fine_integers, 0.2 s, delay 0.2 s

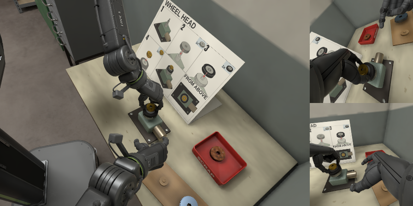R 465 -169 944, 9 70 -71, 99 -13 0, 45, tips 12 -1 105, 13 79 105, 5 36 62, -9 34 55, -18 33 50. L 498 -40 913, -1 0 -100, -93 36 1, 21, tips 13 -15 105, 13 -63 105, 6 -36 62, -8 -34 56, -18 -32 50. Base. Camera 374 -377 1458, 21 53 -82, 96 -25 9
46484,-16856,94363,-18843,-16618,-7827,4538,1211,-59,10462,1253,7865,10547,534,3613,6194,-857,3398,5526,-1819,3279,5014,49753,-3971,91294,17709,-25813,-154,2142,1317,-1549,10463,1258,-6264,10534,559,-3637,6201,-804,-3381,5558,-1786,-3241,5014,0,0,0

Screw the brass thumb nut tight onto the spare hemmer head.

46451,-16990,94342,-18834,-16609,-7838,4541,1207,-57,10464,1208,7873,10542,535,3613,6204,-858,3380,5452,-1795,3282,5025,49757,-4067,91391,27684,-14825,20,1318,1256,-2081,10463,1259,-5737,10533,559,-3665,6148,-805,-3381,5568,-1749,-3246,4953,0,-18,-1
